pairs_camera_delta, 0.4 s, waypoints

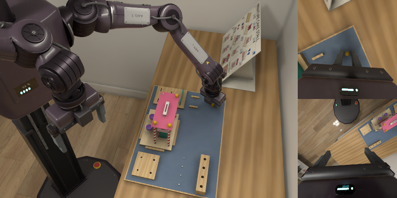R -163 81 716, 2 65 76, 70 -55 46, 110. L 311 23 1394, 22 45 86, 72 52 -46, 25. Base. Camera 1114, -2 -65 -76

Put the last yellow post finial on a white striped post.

R: position x=-1 y=-1 z=+0 rotation rx=+0.0 ry=+0.1 rz=-0.1 | L: position x=+0 y=+0 z=+1 rotation rx=-0.1 ry=-0.1 rz=+0.1 grip=-25 | base forward=+0 left=+0 turn_left=+0.0
